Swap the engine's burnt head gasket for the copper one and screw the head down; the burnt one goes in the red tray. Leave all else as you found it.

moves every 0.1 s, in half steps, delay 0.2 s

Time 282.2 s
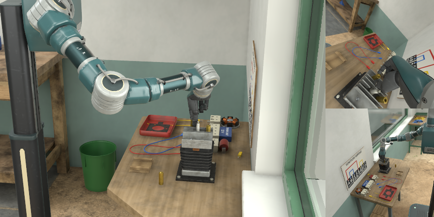C521 R525661646500600500480500598009t515530624i515564625m506544572r490539565l478539559e462613585

hold
hold
R500500500t500504500i500496500
R500500500500502500500
R498498500500506500500i500495500
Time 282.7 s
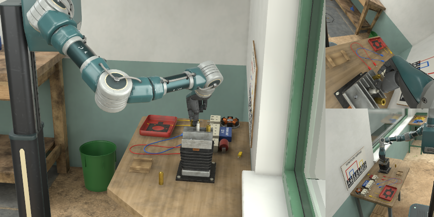C521 R525661646500600500477500597009t515530624i515564625m507544574r490540566l479539559e463612586

R498498502500512500500t500503500i500500499
R498498502498530498500i501496499
R498500500498552498500t501508498i502489497m500500497r500500498l500500498
R496500501500580500500t502514495i503484495r500500497
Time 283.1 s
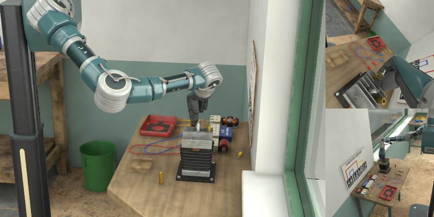C521 R525661646500600500483500599004t515534624i515561625m507544574r490540566l479539559e461613584

R498500500500598500500t502514495i502484494m500500497l501500497e438520463
R498498500500604500500t502515495i502483494m500500497r500500497
R496498503500604498500m500500497r500500497l501500498
R498498502500604498500m500500497r500500497l500500498e458534502
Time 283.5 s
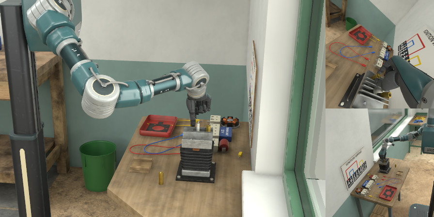C521 R525661646499600499540501592001t515536624i516559625m507544571r490540563l479539557e450616577

R498498502502606500500m500500497r500500497l500500498
R498498502502608500500
R498498502500616500500t503516494m500500497r500501497l500501498
R499498504498622500500
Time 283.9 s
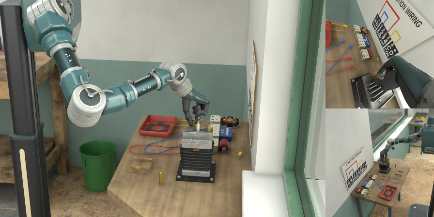C521 R525661646499600501595501533002t514535624i516558625m507544567r491540559l479539554e443625581

R499498504498626500500i503485494m500500497l500501498
R497498505498626500500
R497498505498614500500i502486495m500501498r499501499l500501499
R497498505498594500500
